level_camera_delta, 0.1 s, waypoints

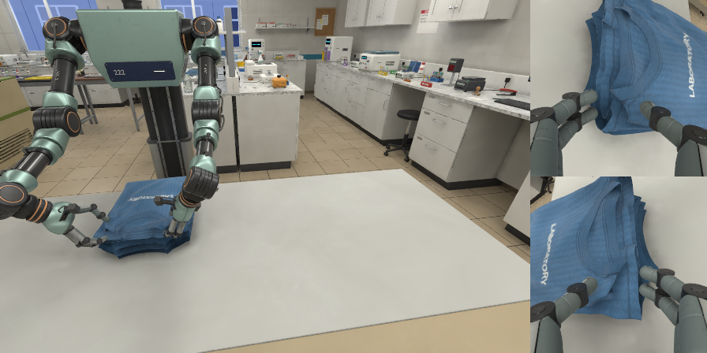R -495 509 606, 53 73 43, 13 43 -89, 49, tips 0 -34 145, 12 33 147, -12 32 147. L -296 508 635, -56 77 30, -11 -43 90, 50, tips 0 34 145, 12 -33 146, -12 -33 146. Base. Camera 1412, -1 48 88, 100 1 0

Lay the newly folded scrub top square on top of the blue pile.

R500501500500500500499t500500500i500500500 L500499500500500500501t500500500i500500500m500500500 B500500500
